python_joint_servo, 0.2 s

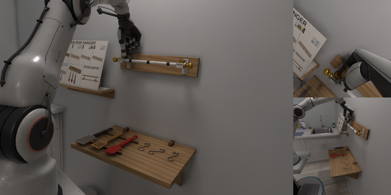R joints -31 26 50 -28 79 -14, 678 369 460, 1 0 -100, 92 38 1, 3, tips 15 50 176, 24 85 178, 9 63 98, -14 59 88, -30 58 79. Torso joints 574. Base. Camera -42 -453 448, 73 65 -20, 67 -74 7
arm.servo_j([-0.536, 0.456, 0.871, -0.486, 1.379, -0.243])
arm.gripper.move(0.003)
arm.move_thumb(0.015, 0.050, 0.176)
arm.move_index(0.024, 0.085, 0.178)
arm.move_middle(0.009, 0.063, 0.098)
arm.move_ring(-0.014, 0.059, 0.088)
arm.move_little(-0.030, 0.058, 0.079)
torso.move(0.574)
base.move(0.000, 0.000, 0.000)

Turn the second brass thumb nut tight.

arm.servo_j([-0.543, 0.456, 0.867, -0.496, 1.388, -0.233])
arm.gripper.move(0.000)
arm.move_thumb(0.025, 0.056, 0.174)
arm.move_index(0.024, 0.077, 0.175)
arm.move_ring(-0.014, 0.059, 0.087)
